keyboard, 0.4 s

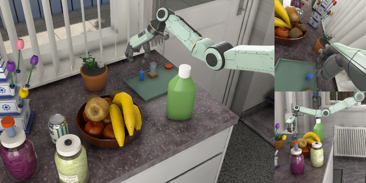R 20 860 1306, -1 100 0, -99 -1 -12, 29, tips 19 32 148, 30 80 150, 8 80 150, -13 48 80. Base. Camera 993, 1 63 78, 100 -2 0

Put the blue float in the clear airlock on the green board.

> d19 f28 w9 e1
